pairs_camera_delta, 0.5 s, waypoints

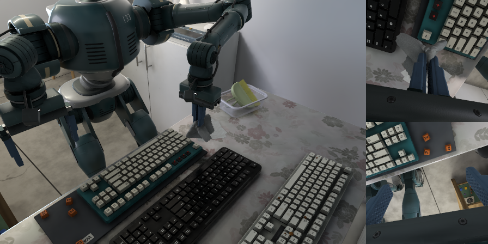R -297 54 604, 0 81 59, -75 39 -53, 110. L 46 -3 823, -1 80 59, -82 -35 46, 5. Base. Camera 599, 0 -81 -59

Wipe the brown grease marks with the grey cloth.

R: position x=+0 y=+0 z=+0 | L: position x=+133 y=+5 z=-9 rotation rx=-0.3 ry=-11.5 rz=-9.3 grip=-5 | base forward=-1 left=+0 turn_left=+0.0
